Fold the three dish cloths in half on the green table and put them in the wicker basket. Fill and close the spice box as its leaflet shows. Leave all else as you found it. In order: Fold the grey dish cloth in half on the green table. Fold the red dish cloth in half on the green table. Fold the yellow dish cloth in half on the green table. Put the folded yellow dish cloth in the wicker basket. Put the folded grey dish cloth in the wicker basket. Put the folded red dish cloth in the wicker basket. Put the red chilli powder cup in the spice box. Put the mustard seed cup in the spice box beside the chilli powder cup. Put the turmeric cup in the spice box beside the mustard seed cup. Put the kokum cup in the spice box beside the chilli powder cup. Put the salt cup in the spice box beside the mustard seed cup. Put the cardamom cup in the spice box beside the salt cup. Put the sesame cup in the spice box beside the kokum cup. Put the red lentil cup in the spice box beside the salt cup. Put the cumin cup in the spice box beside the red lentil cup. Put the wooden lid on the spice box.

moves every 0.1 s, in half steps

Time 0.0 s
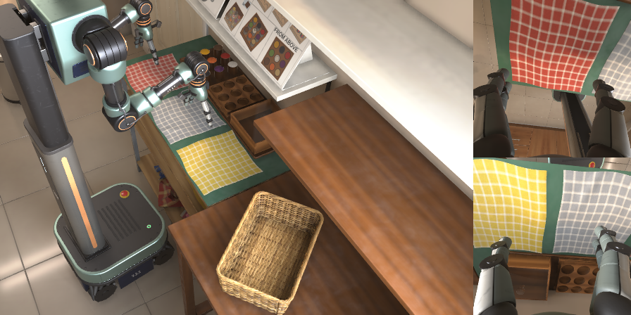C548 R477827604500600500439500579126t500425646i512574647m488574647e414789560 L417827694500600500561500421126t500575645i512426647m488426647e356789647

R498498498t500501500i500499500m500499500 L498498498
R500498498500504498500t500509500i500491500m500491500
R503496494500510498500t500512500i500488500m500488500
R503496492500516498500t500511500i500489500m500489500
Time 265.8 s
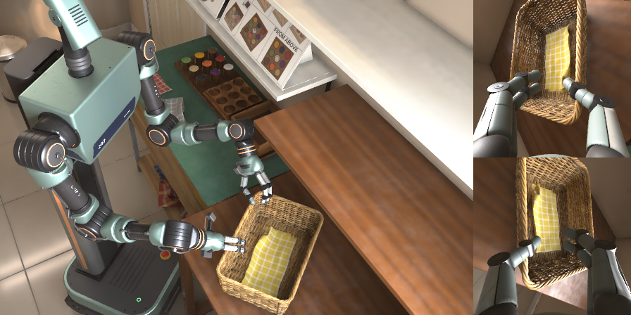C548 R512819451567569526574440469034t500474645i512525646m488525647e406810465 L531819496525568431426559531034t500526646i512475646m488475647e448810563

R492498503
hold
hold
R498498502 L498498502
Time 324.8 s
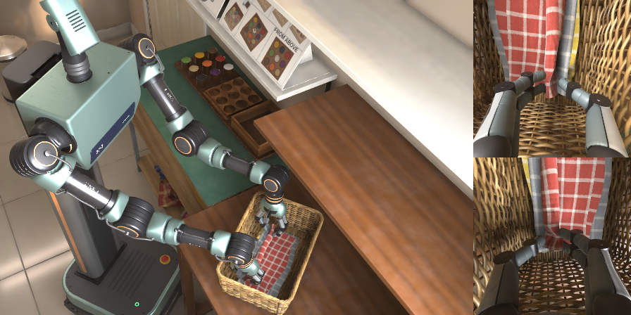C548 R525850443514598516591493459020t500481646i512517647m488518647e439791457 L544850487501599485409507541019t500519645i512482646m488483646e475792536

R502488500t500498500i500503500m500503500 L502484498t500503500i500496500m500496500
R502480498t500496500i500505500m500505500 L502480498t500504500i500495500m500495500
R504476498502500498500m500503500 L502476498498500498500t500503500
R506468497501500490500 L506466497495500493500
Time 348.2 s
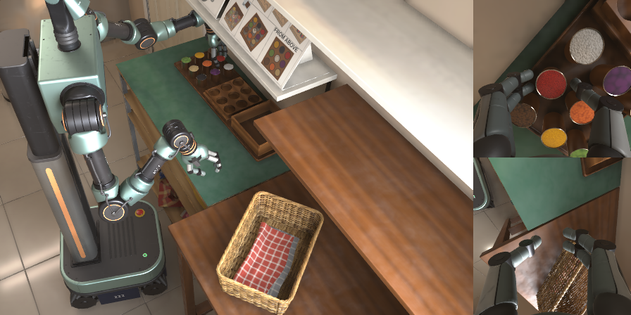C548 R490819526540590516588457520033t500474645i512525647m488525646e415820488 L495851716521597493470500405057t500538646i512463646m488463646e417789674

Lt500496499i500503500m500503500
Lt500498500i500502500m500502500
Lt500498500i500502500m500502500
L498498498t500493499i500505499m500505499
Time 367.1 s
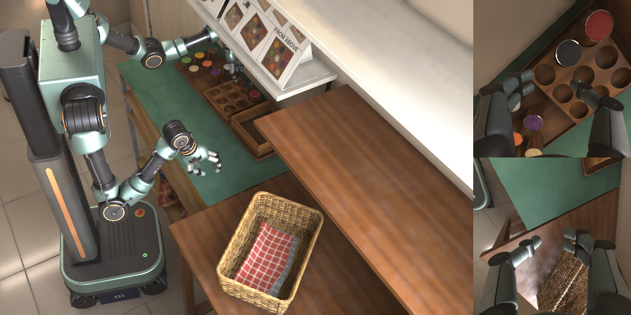C548 R490819526540590516588457520033t500474645i512525647m488525646e415820488 L513840678522597495479500402056t500537645i512464646m488464646e426797654

L459496540500504500500
L457498542
L457498542500502500500
L455498541500502500500
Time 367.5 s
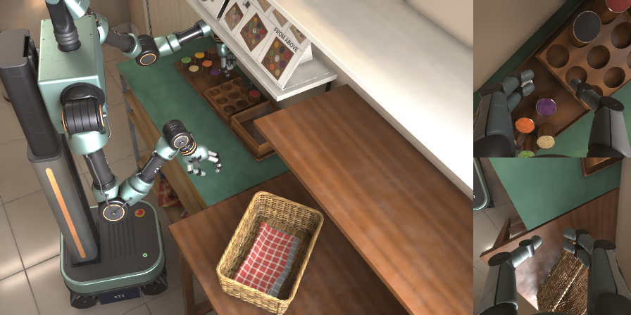C548 R490819526540590516588457520033t500474645i512525647m488525646e415820488 L505839687522597495477500403056t500537645i512464646m488464646e419799661

L455498541500502500500
L453498543500502500500
L455498543500504500500
L457498542
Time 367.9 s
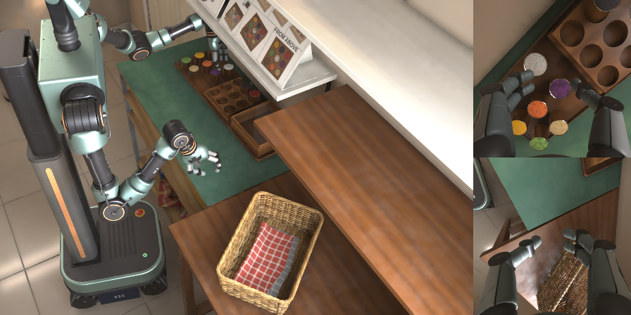C548 R490819526540590516588457520033t500474645i512525647m488525646e415820488 L495839697522597495474500403056t500537645i512464646m488464646e411799669

L455500543500502500500
L455500541500502500500
L455502541500502500500
L455502539500502500500
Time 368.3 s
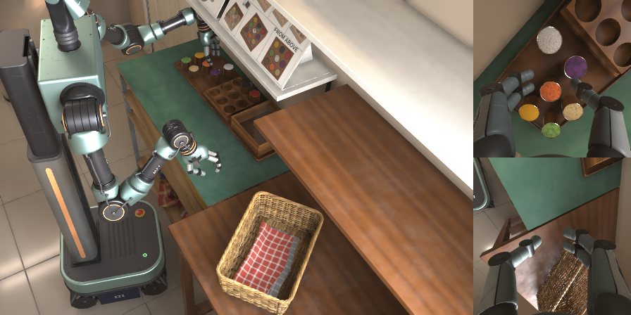C548 R490819526540590516588457520033t500474645i512525647m488525646e415820488 L486840706522597494473500404056t500537645i512464646m488464646e402797676

L457502540500502500500
L462504536500504500500
L464506534
L466506531
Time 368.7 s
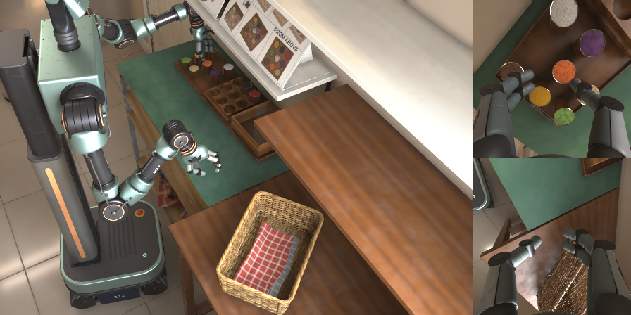C548 R490819526540590516588457520033t500474645i512525647m488525646e415820488 L478841713522597494471500404056t500537645i512464646m488464646e394795682

L469506529500502500500
L469510527
L473514523
L482522514
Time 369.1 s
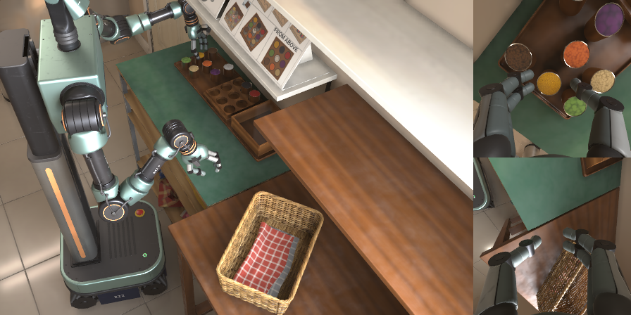C548 R490819526540590516588457520033t500474645i512525647m488525646e415820488 L472844721522597493470500405056t500537645i512464646m488464646e390793685

L491528507
L496528502
L498524498
L498514498
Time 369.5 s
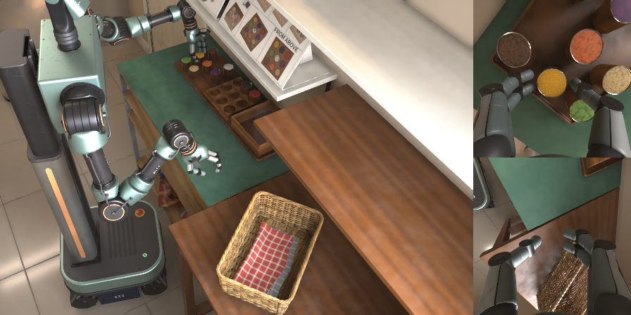C548 R490819526540590516588457520033t500474645i512525647m488525646e415820488 L471851722522597493470500405056t500537645i512464646m488464646e390794684

hold
hold
Lt500496500i500504500m500504500
Lt500489500i500511500m500511500
Lt500496500i500503500m500503500
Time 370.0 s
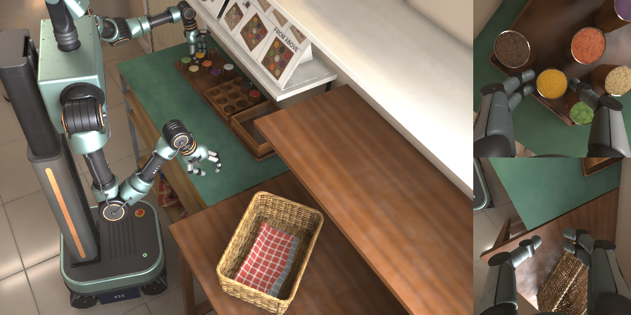C548 R490819526540590516588457520033t500474645i512525647m488525646e415820488 L470851722522597493470500405049t500534645i512467647m488467646e390794684

Lt500498500i500502500m500502500
Lt500496500i500505500m500505500
Li500505500m500505500
Li500505500m500505500
Lt500496499i500502499m500502499
Lt500491497i500506498m500505498
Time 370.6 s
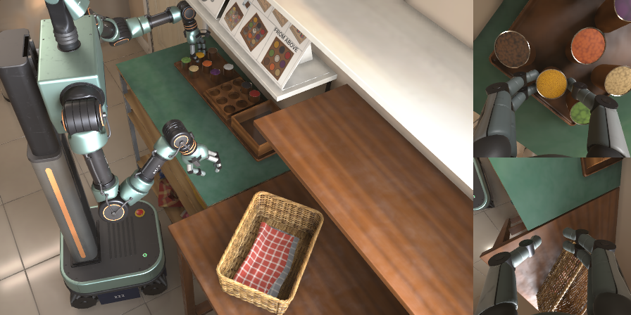C548 R490819526540590516588457520033t500474645i512525647m488525646e415820488 L470851722522597493470500405040t500529646i512472647m488472647e390794684

Lt500486496i500510498m500509498
Li500510498
Li500511498m500510498
hold
Lm500510498
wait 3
L498496498
L498496496
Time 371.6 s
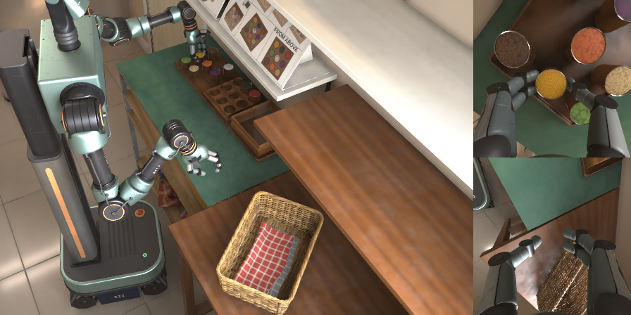C548 R490819526540590516588457520033t500474645i512525647m488525646e415820488 L470851722522597493470500405038t500528645i512472647m488472646e390794684

hold
hold
hold
L498484498
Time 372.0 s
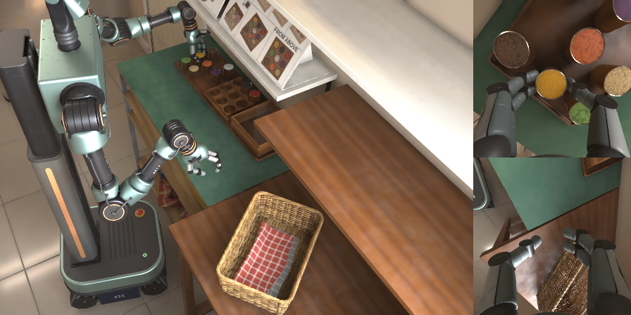C548 R490819526540590516588457520033t500474645i512525647m488525646e415820488 L470851721522597493470500405038t500528645i512472647m488472646e390794684

L500472498
L500462498
L502460496
L505458490
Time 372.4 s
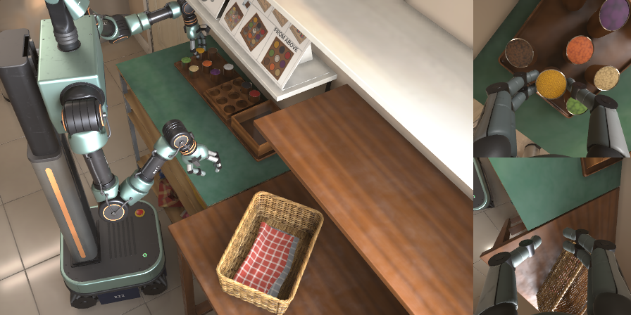C548 R490819526540590516588457520033t500474645i512525647m488525646e415820488 L471845721522597493470500405038t500528645i512472647m488472646e389792685

L512460485
L523468476
L532478469500498500500
L538488462500496500500
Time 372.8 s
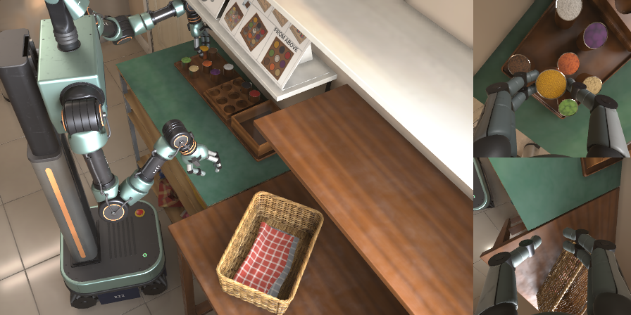C548 R490819526540590516588457520033t500474645i512525647m488525646e415820488 L476838717522597493470500404038t500528645i512472647m488472646e393793684

L538494462
L541498460500498500500
L541498460500496500500
L541496460500496500500
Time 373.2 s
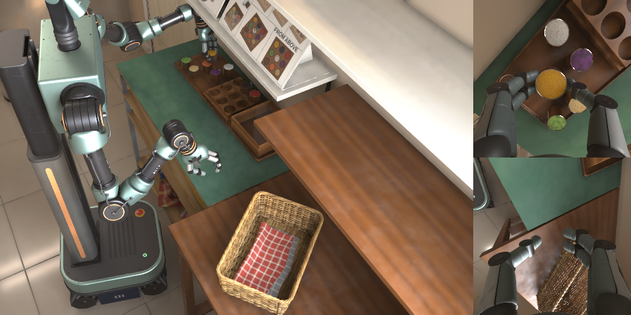C548 R490819526540590516588457520033t500474645i512525647m488525646e415820488 L486838708522597494473500404038t500528645i512472647m488472646e401796678

L543496458
L543498458500496500500
L543498458
L541496458500496498500
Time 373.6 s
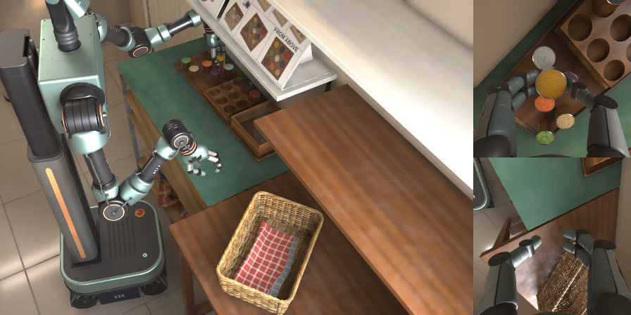C548 R490819526540590516588457520033t500474645i512525647m488525646e415820488 L495838699522597494475500403038t500528645i512472647m488472646e410797671

L541496458
L541496460502496500500
L538498462
L536498464500498500500
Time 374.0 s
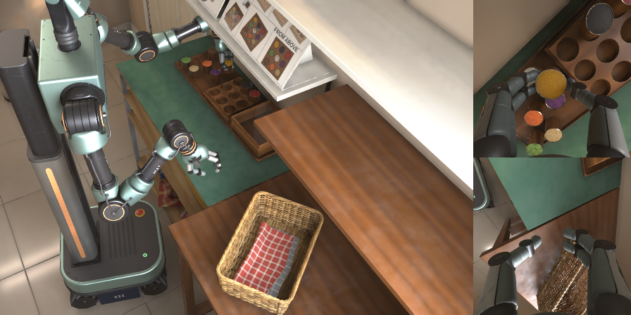C548 R490819526540590516588457520033t500474645i512525647m488525646e415820488 L504838691522598495478500402038t500528645i512472647m488472646e418797664

L536498466500496498500
L532502469
L530506469
L527510473
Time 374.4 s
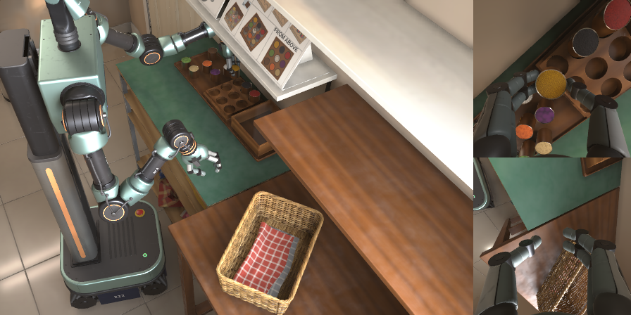C548 R490819526540590516588457520033t500474645i512525647m488525646e415820488 L511839685522597496479500402038t500528645i512472647m488472646e425796658

L523512476500498500500
L518516482
L512518485
L505510492
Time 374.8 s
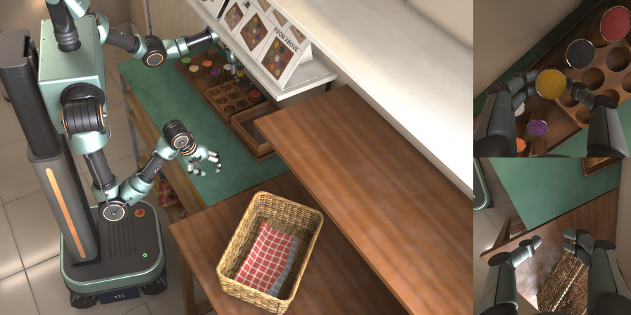C548 R490819526540590516588457520033t500474645i512525647m488525646e415820488 L515843681522597496480500402038t500528645i512472647m488472646e428795655

L500500498
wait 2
L498498498
L500500498
L500504498
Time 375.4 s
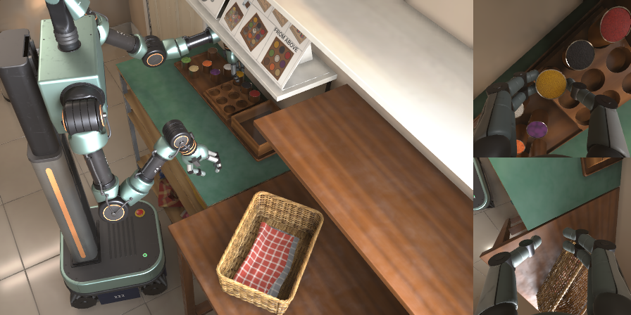C548 R490819526540590516588457520033t500474645i512525647m488525646e415820488 L516844680522597496480500402038t500528645i512472647m488472646e429795654

L498506500
L496508500
L496510500
L498510500
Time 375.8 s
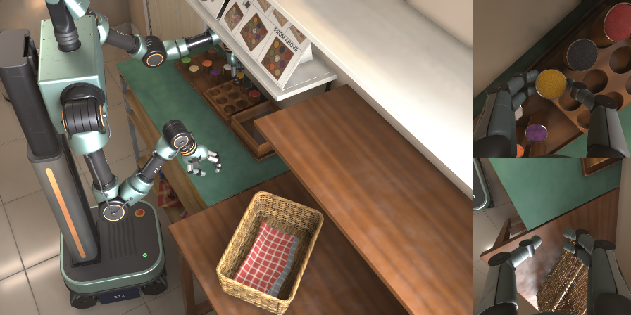C548 R490819526540590516588457520033t500474645i512525647m488525646e415820488 L516846680522597496480500402038t500528645i512472647m488472646e428795654

L498508498
L498506498
L498504500
L498502500
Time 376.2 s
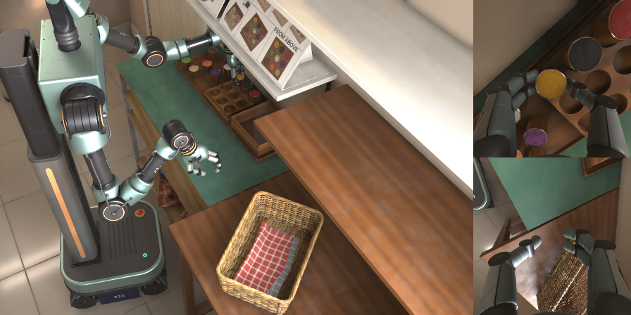C548 R490819526540590516588457520033t500474645i512525647m488525646e415820488 L516848680522597496480500402038t500528645i512472647m488472646e428795654

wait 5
L496500500
hold
hold
Lt500491498i500508498m500508498
L498498500t500497499i500503499m500503499
Lt500501500i500499500m500499500
Lt500502500i500498500m500498500
Lt500503500i500497500m500496500
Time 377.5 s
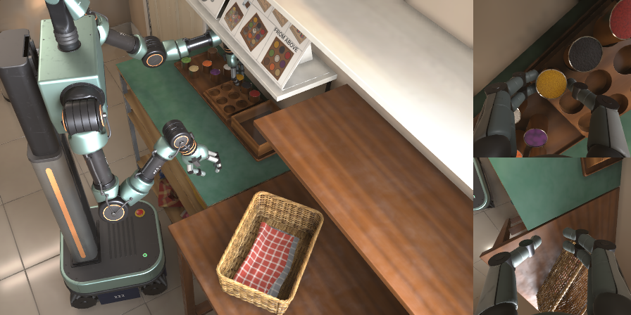C548 R490819526540590516588457520033t500474645i512525647m488525646e415820488 L516848680522597496480500402042t500530645i512471647m488471646e428795654

Lt500503500i500496500m500496500
L498496500t500503500
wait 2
Lt500501500
L498494500
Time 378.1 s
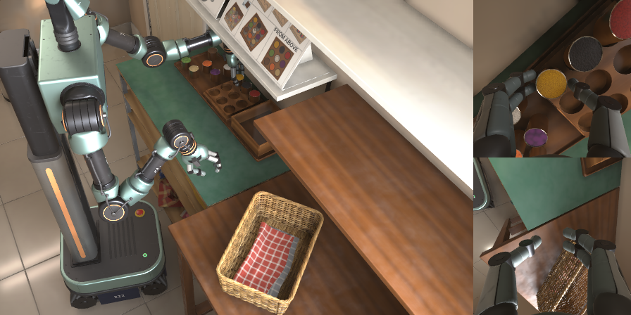C548 R490819526540590516588457520033t500474645i512525647m488525646e415820488 L516848680522597496480500402049t500533645i512467647m488467646e428795654

L498488500
L498478498
L496470500
L485466504
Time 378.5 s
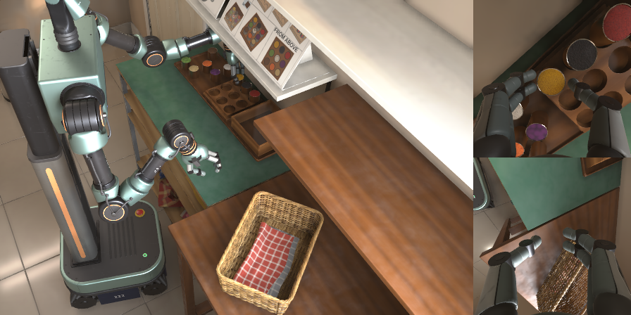C548 R490819526540590516588457520033t500474645i512525647m488525646e415820488 L516844680522597496480501402049t500534645i512467647m488467646e428795654

L473466511t500504500i500496500m500496500
L462478516500504500500
L454488519500506500500
L449496523498508502500
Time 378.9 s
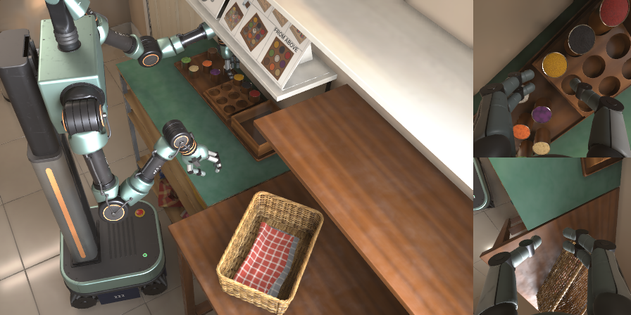C548 R490819526540590516588457520033t500474645i512525647m488525646e415820488 L508840684522597496478501402056t500537645i512464647m488464646e422798658

L447498524498508500500
L445504524500508500500
L445510522500508500500
L449516521500506500500
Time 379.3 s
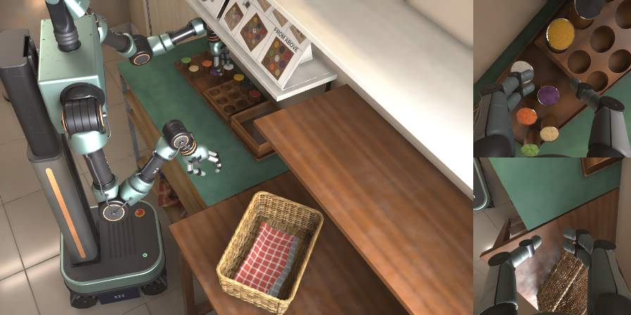C548 R490819526540590516588457520033t500474645i512525647m488525646e415820488 L497841689522597494472500404056t500537645i512464647m488464646e411802665

L456520517500506500500
L466528514
L477532510
L488532503
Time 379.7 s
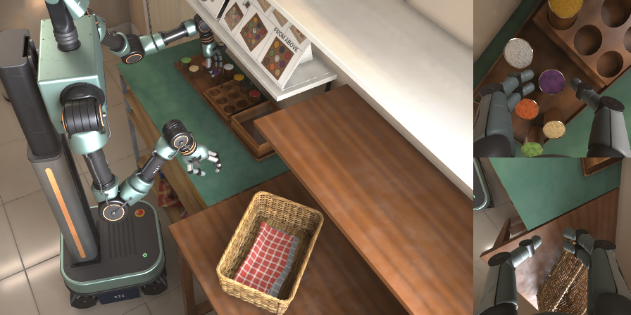C548 R490819526540590516588457520033t500474645i512525647m488525646e415820488 L490847692522597493470500405056t500537645i512464647m488464646e404804668

L494530499
L500516498
hold
hold
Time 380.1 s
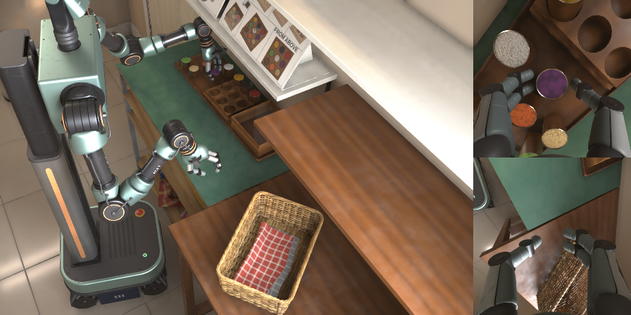C548 R490819526540590516588457520033t500474645i512525647m488525646e415820488 L489851692522597493470500405056t500537645i512464647m488464646e403804667

Lt500496500i500504500m500504500
L498498500t500489500i500511500m500511500
Lt500496500i500503500m500503500
Lt500498500i500502500m500502500
Lt500498500i500502500m500501500
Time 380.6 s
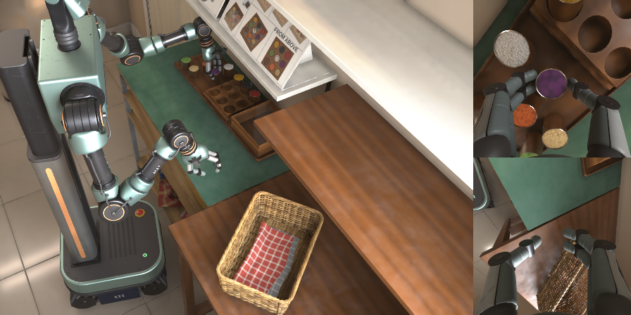C548 R490819526540590516588457520033t500474645i512525647m488525646e415820488 L489851692522597493470500405045t500532645i512469647m488469646e403804667

Lt500494499i500506499m500505499
Lt500497500i500503500m500503500
Lt500499500i500501500m500500501
Lt500495499i500505499m500503500
Lt500489497i500509498m500507498
